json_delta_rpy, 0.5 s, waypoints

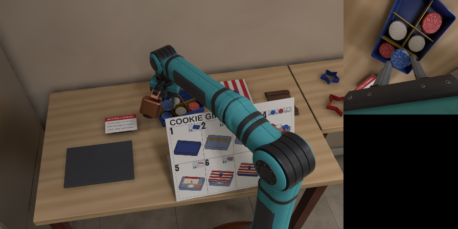R 546 344 74, -1 1 -100, -33 -95 -1, 47. Base. Camera -372 266 1088, 65 4 -76, 2 -100 -3

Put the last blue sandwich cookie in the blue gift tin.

{"arm": {"position": {"x": 81.9, "y": -80.7, "z": -1.0}, "rotation": {"roll": -0.2, "pitch": -0.3, "yaw": 0.0}, "grip": 0.40}, "base": {"forward": -0.1, "left": 0.0, "turn_left": 0.0}}
